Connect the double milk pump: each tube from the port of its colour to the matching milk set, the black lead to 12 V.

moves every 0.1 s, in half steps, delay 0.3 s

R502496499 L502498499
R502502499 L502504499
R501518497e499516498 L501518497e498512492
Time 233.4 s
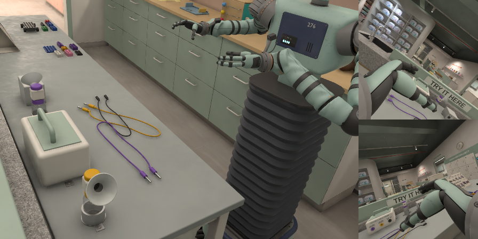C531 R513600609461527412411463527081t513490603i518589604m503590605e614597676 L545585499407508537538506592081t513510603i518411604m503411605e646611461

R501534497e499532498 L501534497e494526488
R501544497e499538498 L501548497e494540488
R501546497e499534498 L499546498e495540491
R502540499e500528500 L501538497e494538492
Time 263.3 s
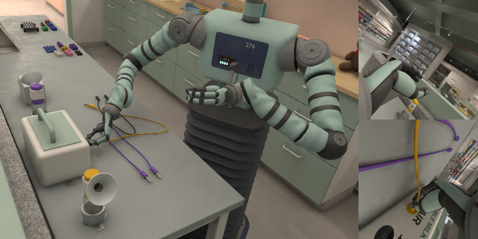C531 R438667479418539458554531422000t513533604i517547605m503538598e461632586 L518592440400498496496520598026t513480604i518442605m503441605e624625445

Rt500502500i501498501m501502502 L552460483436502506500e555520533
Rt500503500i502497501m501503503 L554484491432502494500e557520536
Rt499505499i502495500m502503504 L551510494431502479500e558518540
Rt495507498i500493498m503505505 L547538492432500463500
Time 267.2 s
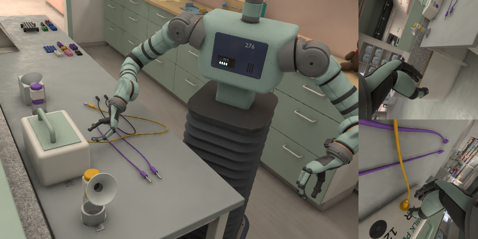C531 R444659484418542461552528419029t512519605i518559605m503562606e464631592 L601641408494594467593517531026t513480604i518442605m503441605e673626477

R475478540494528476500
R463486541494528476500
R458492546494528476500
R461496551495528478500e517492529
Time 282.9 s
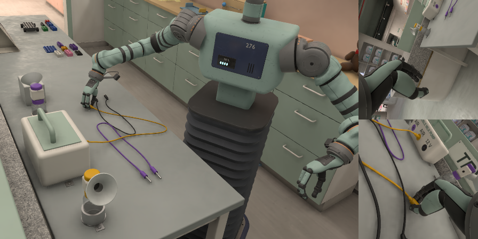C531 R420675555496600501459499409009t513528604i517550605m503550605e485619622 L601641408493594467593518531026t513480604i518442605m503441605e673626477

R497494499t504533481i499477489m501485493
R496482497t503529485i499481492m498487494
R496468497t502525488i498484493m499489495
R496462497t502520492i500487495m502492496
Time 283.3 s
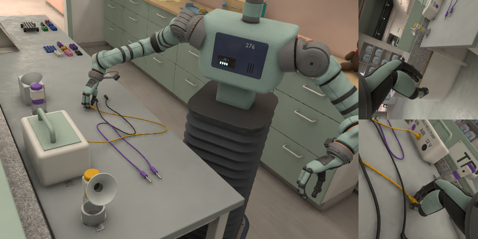C531 R420675555496600501459499409007t513530603i518549605m505549605e485619622 L601641408493594467593517531026t513480604i518442605m503441605e673626477

R498462496t500513496i503490497m501494498
R498466496t499511496i503492497m500495498
R499476498t498510497i501494498m500496498
R500488500t498508497i500496499
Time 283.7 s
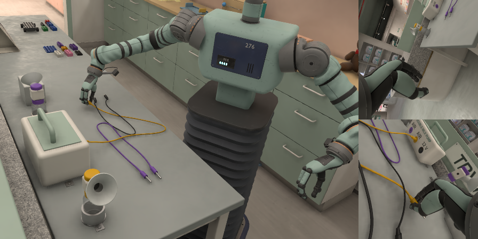C531 R419669555496600501459500409008t514529604i516550605m503548605e483616623 L601641408494594467593517531026t513480604i518442605m503441605e673626477

Rt499511497i500495499m501495498
Rt500517494i499491497m501493497
R500498500t501521491i499488495m501491496
Rt501520492
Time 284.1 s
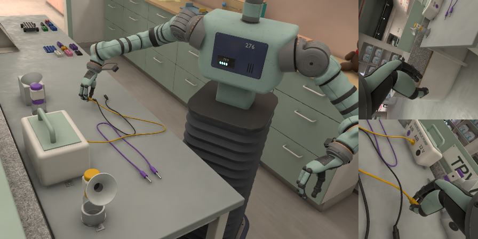C531 R419665554496600501459500409009t513528604i518550605m503549605e482613624 L601641408494594467593517531026t513480604i518442605m503441605e673626477

Ri500489496m500490496
hold
hold
Rt501518494i499490497m501491496
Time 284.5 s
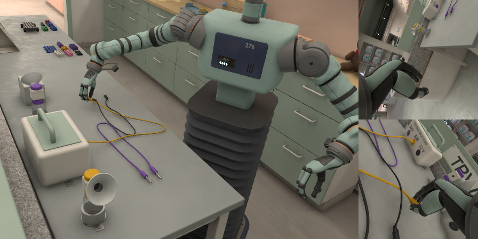C531 R419665554496600501459500409008t513528604i517549605m504549605e482613624 L601641408494594467593517531026t513480604i518442605m503441605e673626477

Rt500515494i499492497m501493496
R505494493500498500500t500512496i499494498m500494497
R513488478500494500500t500509497i499496498e495504496
R526482458497490499500i499496499
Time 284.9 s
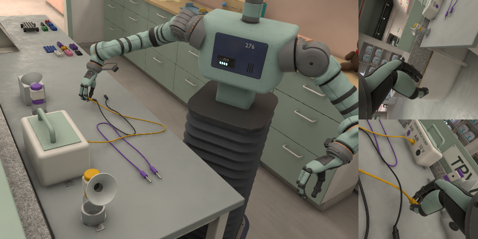C531 R419665554496600501459500409009t513528604i518549605m504549606e482613624 L601641408494594467593517531026t513480604i518442605m503441605e673626477

R536476439495484498500t500512496i500495498m501493497
R543472426494480496500t501516495i500492498m501492497
R547468420492478497500t501517494i500490497m501491496
R549468416492476497500t501518493i499490496
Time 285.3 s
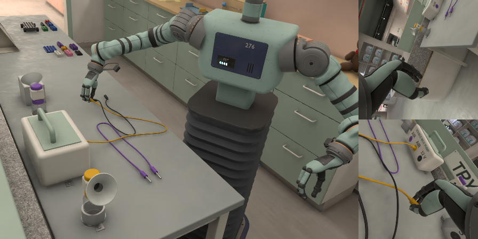C531 R423663547496600500464498407009t513528604i517550605m503549605e481613623 L601641408494594467593517531026t513480604i518442605m503441605e673626477

R549468416492476497500t501516494i499491497e459504467
R549470416492478497500t501514495i499493497m500493496e459508463
R551474416494478496500t500513496i500494498e456510457
R554478416494478496500m500493497
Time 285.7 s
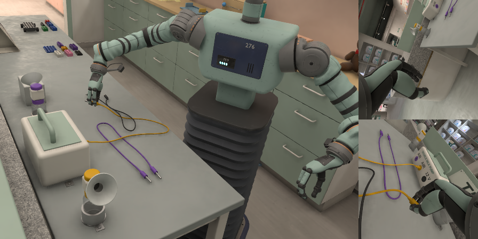C531 R433657529498600495480494402008t513528604i518549605m504549605e473613619 L601641408494594467593517531026t513480604i518442605m503441605e673626477

R554482416492480497500t501514495
R554484416492480497500t501515495
R555486414493480499500t501514496e462522430
R555486414495480498500e465528423
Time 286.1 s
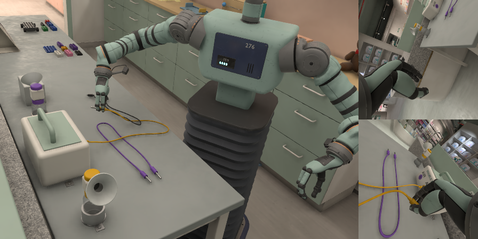C531 R445652511501599490497490401009t512528604i518549605m503549605e464615609 L601641408494594467593517531026t513480604i518442605m503441605e673626477

R556486416494480496500
R556486416492480497500t500512496i499495498
R556486416492480497500t500510497i499496499m501494498
R556486416494480496500t500508498i500497499m501495498e490530406
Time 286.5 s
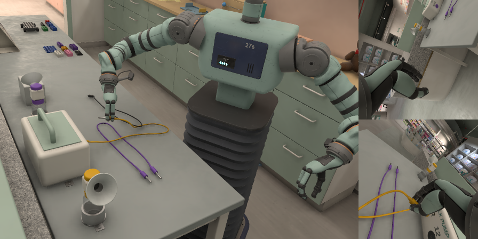C531 R457650492504599486512486402009t513528604i518550605m503549605e455619594 L601641408494594467593517531026t513480604i518442605m503441605e673626477

R556484416494480496500t500507498i500498499
R556484416492480497500t500506498m500495498
R556486416492482497500t500505498i500499499m500496498
R556488416492482497500t500507498i500498500m500495498
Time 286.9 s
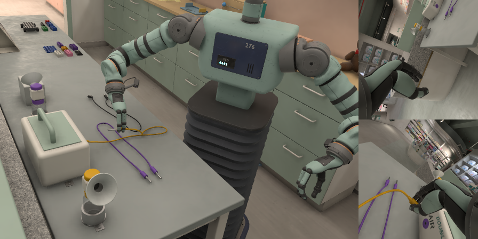C531 R470647470509598483528481406010t513527605i518550605m504549606e450625569 L601641408494594467593517531026t513480604i518442605m503441605e673626477

R556486416492480497500t500511497i500496499m500494497e522516401
R548486413492478497500t501517494i499491497m500492496e525510400
R533490407492478497500t501521492i499489496m500491495e528500401
R516494404492478497500t501518493i499490497e531492401
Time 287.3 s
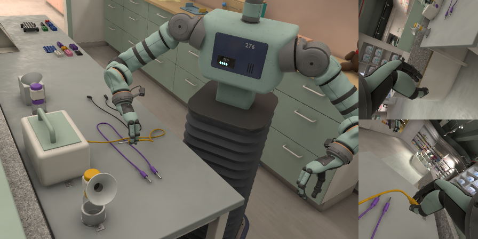C531 R481645453512597480539476411010t513527604i518550605m504549606e451628553 L601641408494594467593517531026t513480604i518442605m503441605e673626477

R498498404492476497500t501517494i500491497m501492496e532484405
R482502417493480499500
R469504435495488498500t501515494i500492497
R464506456497494499500t500514495i500494498m500493497
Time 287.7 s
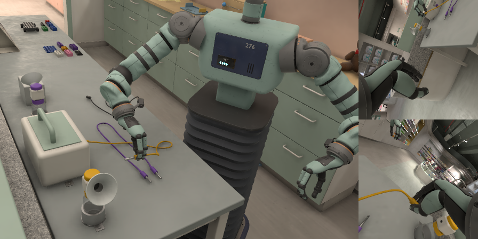C531 R487643433518596478553471420008t513528604i517550605m503548605e456628532 L601641408494594467593517531026t513480604i518442605m503441605e673626477

R463506472t500513496i500495498
R472504485
Ri499494498
R498498501t500514495
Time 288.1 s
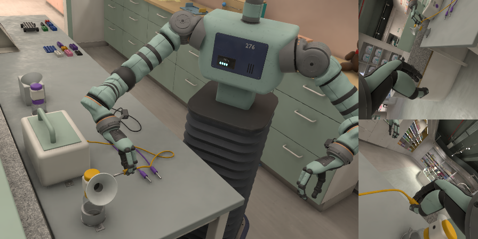C531 R479645419521595477560469426009t513528604i518550605m504549605e462622516 L601641408493594467593517531026t513480604i518442605m503441605e673626478

hold
hold
hold
hold
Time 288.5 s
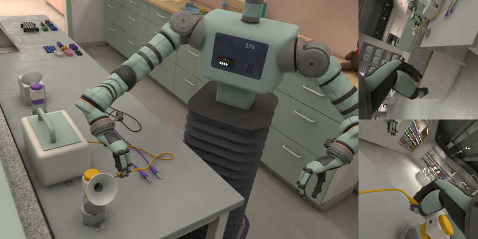C531 R478646418520595477560469426009t513528604i517550605m503549605e462621515 L601641408493594467593517531026t513480604i518442605m503441605e673626478

hold
hold
hold
R498498505
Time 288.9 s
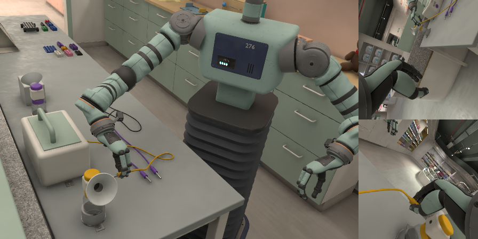C531 R478646418520595477560469426009t513528604i517550605m503549605e462621515 L601641408493594467593517531026t513480604i518442605m503441605e673626478

hold
R499496503
hold
hold
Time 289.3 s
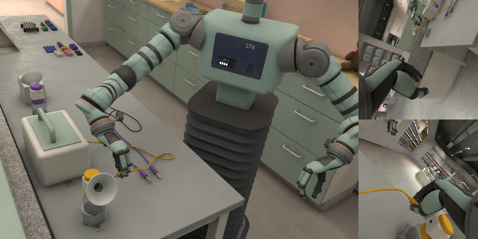C531 R478646418520595477560469426009t513528604i517550605m503549605e462621515 L601641408493594467593517531026t513480604i518442605m503441605e673626478

hold
hold
hold
hold
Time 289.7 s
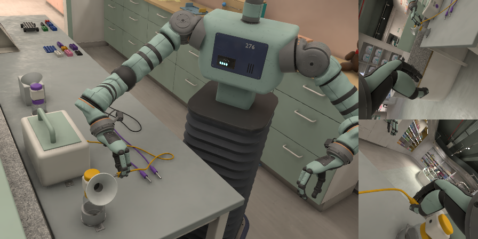C531 R478646418520595477560469426009t513528604i517550605m503549605e462621515 L601641408493594467593517531026t513480604i518442605m503441605e673626478

hold
hold
hold
hold
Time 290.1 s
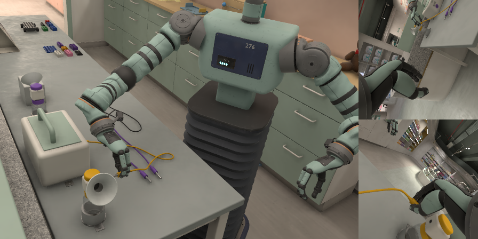C531 R478646418520595477560469426009t513528604i517550605m503549605e462621515 L601641408493594467593517531026t513480604i518442605m503441605e673626478

hold
hold
hold
hold
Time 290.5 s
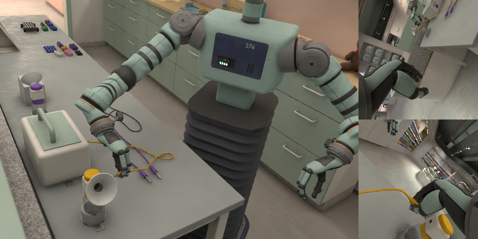C531 R478646418520595477560469426009t513528604i517550605m503549605e462621515 L601641408493594467593517531026t513480604i518442605m503441605e673626478

hold
hold
hold
hold
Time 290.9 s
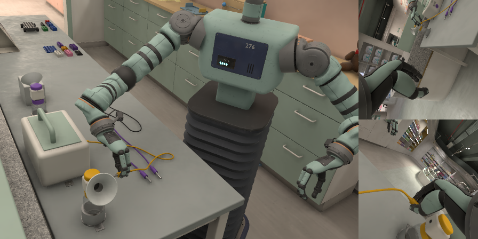C531 R478646418520595477560469426009t513528604i517550605m503549605e462621515 L601641408493594467593517531026t513480604i518442605m503441605e673626478

hold
hold
hold
Rt499515495m500492496
